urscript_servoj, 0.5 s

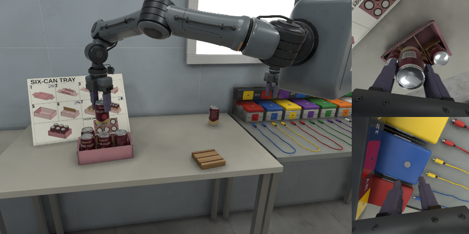R joints 120 71 -131 132 -74 -1 56, 339 -342 149, 1 0 -100, -100 -2 -1, 32. L joints 107 42 -133 50 -74 29 -151, 586 525 194, 0 0 -100, -93 -37 -1, 52. Torso joints 579. Base. Camera -292 895 511, 70 -61 -36, -65 -76 2
servoj([2.0962, 1.2319, -2.2844, 2.2992, -1.2961, -0.0172, 0.9844]) # right
rq_move(168) # right
servoj([1.8756, 0.7333, -2.3135, 0.8702, -1.2911, 0.5114, -2.6405]) # left
rq_move(114) # left
set_torso([0.579])
set_base([0.000, 0.000, 0.0000])

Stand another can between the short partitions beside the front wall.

servoj([2.0958, 1.2311, -2.2842, 2.2987, -1.2954, -0.0172, 0.9848]) # right
servoj([1.6899, 0.7250, -2.2815, 0.8275, -1.1321, 0.4796, -2.5861]) # left
rq_move(136) # left
set_base([0.000, 0.000, 0.0001])
